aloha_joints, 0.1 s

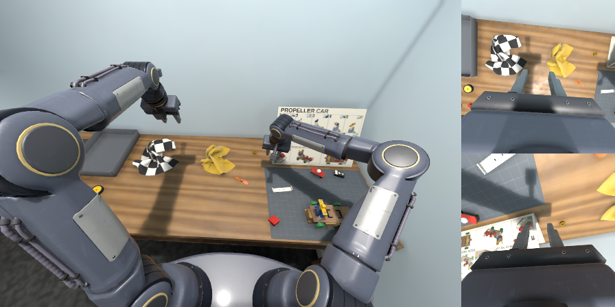R joints 23 55 53 85 -78 69 -119, 595 -171 129, 28 -6 -96, 20 98 -1, 37. L joints -30 21 -34 80 -8 57 0, 569 254 331, 41 0 -91, 0 -100 0, 43. Torso joints 498. Base. Camera 52 3 728, 66 3 -75, 5 -100 0
[-0.524, 0.373, -0.588, 1.402, -0.144, 0.994, -0.008, 0.39, 0.408, 0.960, 0.930, 1.490, -1.364, 1.201, -2.082, 0.34, 0.498, 0.000, 0.000, 0.000]

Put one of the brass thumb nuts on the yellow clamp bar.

[-0.524, 0.373, -0.587, 1.402, -0.144, 0.995, -0.008, 0.39, 0.270, 1.096, 0.874, 1.283, -1.420, 1.204, -2.057, 0.34, 0.498, 0.000, 0.000, 0.000]
